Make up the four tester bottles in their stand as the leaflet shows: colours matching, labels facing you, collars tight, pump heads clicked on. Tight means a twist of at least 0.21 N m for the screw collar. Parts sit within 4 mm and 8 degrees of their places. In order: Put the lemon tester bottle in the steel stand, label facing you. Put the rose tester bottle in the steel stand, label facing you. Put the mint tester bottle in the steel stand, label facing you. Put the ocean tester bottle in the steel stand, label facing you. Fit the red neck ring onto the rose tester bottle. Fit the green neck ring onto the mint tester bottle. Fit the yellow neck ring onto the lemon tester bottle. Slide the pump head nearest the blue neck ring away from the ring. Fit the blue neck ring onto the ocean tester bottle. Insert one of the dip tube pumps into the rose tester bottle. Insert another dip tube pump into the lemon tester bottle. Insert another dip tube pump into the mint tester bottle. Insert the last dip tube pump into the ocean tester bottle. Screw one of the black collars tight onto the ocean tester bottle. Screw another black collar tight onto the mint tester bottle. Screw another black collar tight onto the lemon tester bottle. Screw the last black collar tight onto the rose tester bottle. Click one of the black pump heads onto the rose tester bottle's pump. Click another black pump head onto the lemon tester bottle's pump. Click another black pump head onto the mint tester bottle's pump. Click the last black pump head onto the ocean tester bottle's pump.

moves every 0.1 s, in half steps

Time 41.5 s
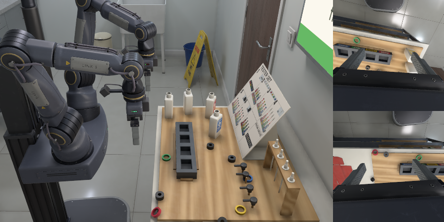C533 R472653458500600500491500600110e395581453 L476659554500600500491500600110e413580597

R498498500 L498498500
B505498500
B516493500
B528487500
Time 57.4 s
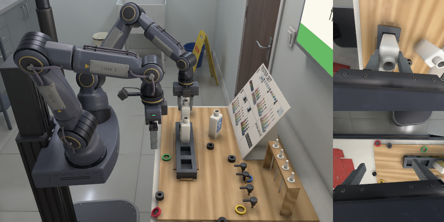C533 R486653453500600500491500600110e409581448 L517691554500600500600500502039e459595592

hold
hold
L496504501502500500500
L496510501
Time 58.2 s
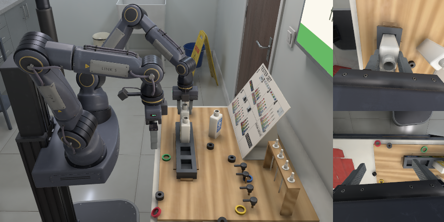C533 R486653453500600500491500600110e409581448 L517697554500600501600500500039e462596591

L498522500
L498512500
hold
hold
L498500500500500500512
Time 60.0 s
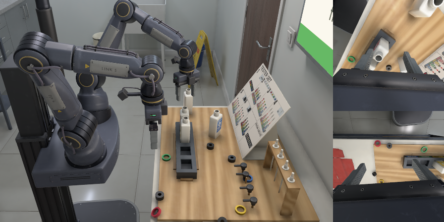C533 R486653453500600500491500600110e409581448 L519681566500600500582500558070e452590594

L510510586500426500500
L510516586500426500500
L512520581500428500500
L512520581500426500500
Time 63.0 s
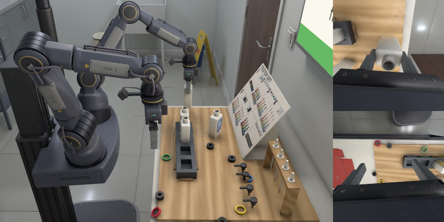C533 R486653453500600500491500600110e409581448 L523688599500600500517500599055e455594600

L495406456500574500500
L493416440500576500500
L493426428500576500500
L490438416500576502500
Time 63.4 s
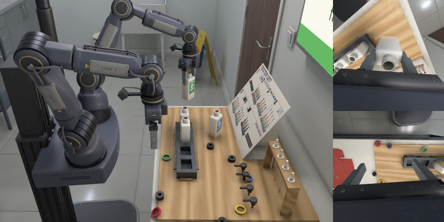C533 R486653453500600500491500600110e409581448 L522672586501600500566499575055e448590599

L489448410500576502500
L489456404500578500500
L489464404500576500500
L490468398500576500500
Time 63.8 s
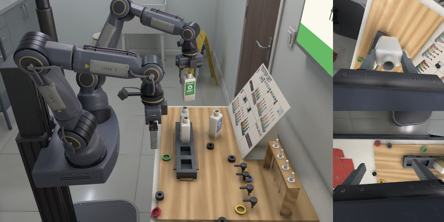C533 R486653453500600500491500600110e409581448 L521663566500600501596500528055e449589595

L491472400500574500500
L488472398498576500500
L489472400498576500500
L488476398500578500500
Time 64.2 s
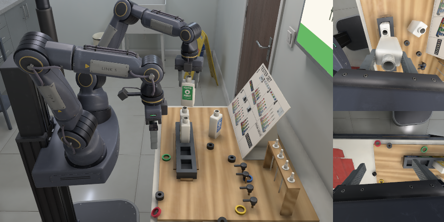C533 R486653453500600500491500600110e409581448 L519657544500600500596500472055e454590589

L488482396500578500500
L488498398500576500500
L489516402498574500500
L491540412498576500500
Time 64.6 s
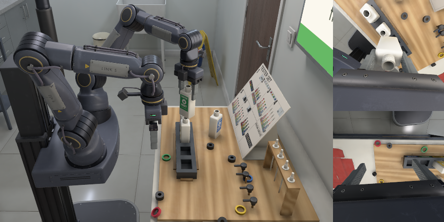C533 R486653453500600500491500600110e409581448 L517658523499600500566501425055e462594579

L493562428498574498500
L493582448500576498500
L493594467500574498500
L496602482500566500500
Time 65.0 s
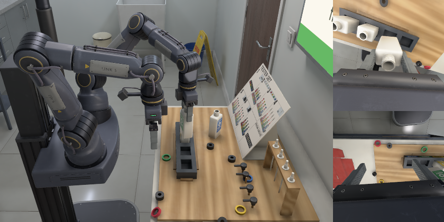C533 R486653453500600500491500600110e409581448 L516676512500600501518501402055e470601574

L497602495498552500500
L498578498498530500500
L498548500
L498520500
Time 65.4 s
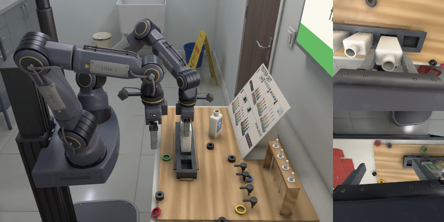C533 R486653453500600500491500600110e409581448 L516691511500600500499500400055e475608574

hold
L497498503
hold
L498498502
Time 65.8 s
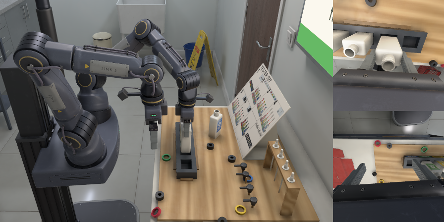C533 R486653453500600500491500600110e409581448 L516691512500600500500500400055e475608574

L498502502500500498500
L497508505
L497518505
L498526502
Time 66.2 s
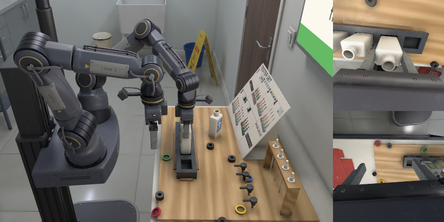C533 R486653453500600500491500600110e409581448 L516694512500600500500500400055e476608574

L498530502
L498528502
L498522502
L498512500
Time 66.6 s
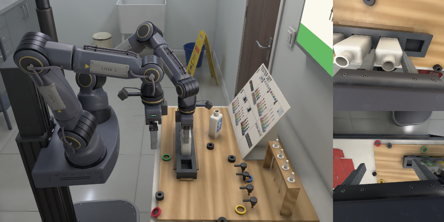C533 R486653453500600500491500600110e409581448 L516700512500600500500500400055e477610573

L496504501502500500500
hold
hold
L498498502
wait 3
L499498504
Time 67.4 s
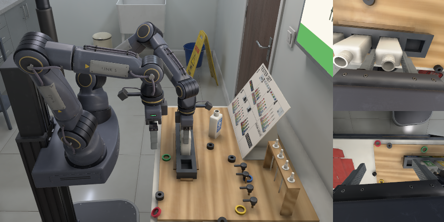C533 R486653453500600500491500600110e409581448 L516700512500600500500500400055e478610573

hold
hold
hold
L499500504500500500512
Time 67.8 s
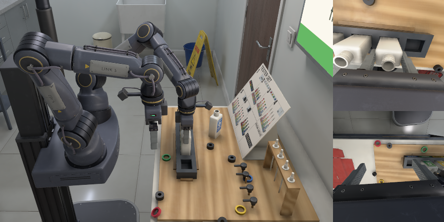C533 R486653453500600500491500600110e409581448 L516700512500600500500500400055e478610573

hold
hold
hold
hold
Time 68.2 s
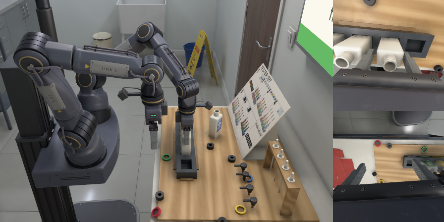C533 R486653453500600500491500600110e409581448 L516700513500600500500500400067e478611573

hold
hold
L498498500
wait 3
L496474501
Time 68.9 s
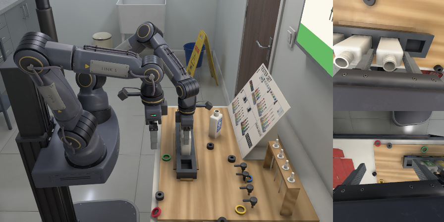C533 R486653453500600500491500600110e409581448 L516700512500600500500500400067e478611573

L498450502500496498500
L501436504500470498500
L504438509500444500503
L514442519500428500500
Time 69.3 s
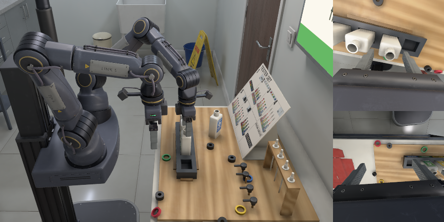C533 R486653453500600500491500600110e409581448 L517689513501600500520500402067e473605574

L524452527500426500500
L533466538500424500500
L536478543500428500500
L541490546500428500500e504506509
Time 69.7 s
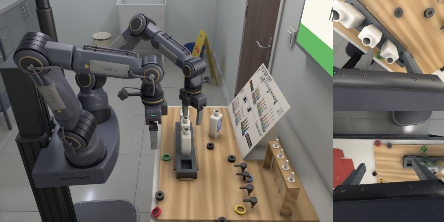C533 R486653453500600500491500600110e409581448 L523681520501600500568500426070e471602574

L543496546500424500500
L541504546500426500500
L541508546500426500500
L541512546500426500500
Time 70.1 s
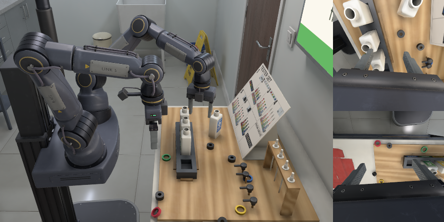C533 R486653453500600500491500600110e409581448 L533682530500600500596500473070e472604576

L540512544500426500500
L540512544500426498500
L538514545500426498500
L541512546500426500500
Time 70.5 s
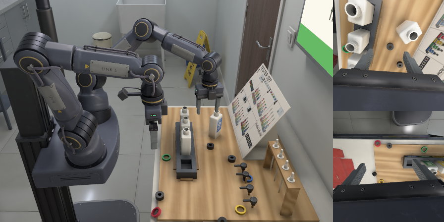C533 R486653453500600500491500600110e409581448 L541685539500600500596500527070e475607575

L540512544500426500500
L540514544500426498500
L538512543500430498500
L528508535500446500500
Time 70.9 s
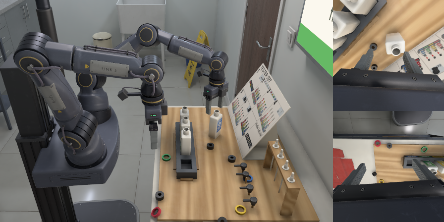C533 R486653453500600500491500600110e409581449 L550688548500600500569500572070e478612575

L517506521500466500500
L506502509500484498500
L501500504
L498498500500500500500
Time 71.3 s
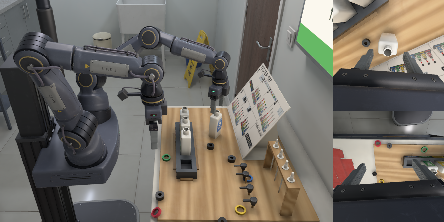C533 R486653453500600500491500600110e409581449 L553689551500600500557500582070e479613575

hold
hold
hold
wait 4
L498506498500502500500
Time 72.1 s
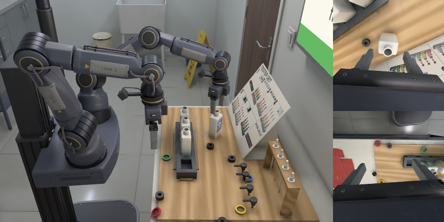C533 R486653453500600500491500600110e409581449 L553689551500600500557500582070e480614575

L498518498500504500500
L496534499500504500500
L496546501
L498552502
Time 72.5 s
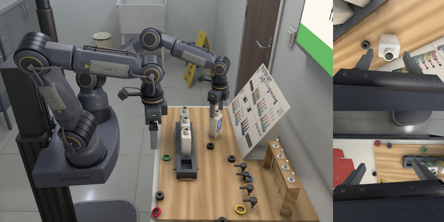C533 R486653453500600500491500600110e409581449 L553695550500600500559500581070e481616574

L498550502500500500472
L498532502
L498512500500500498500
hold
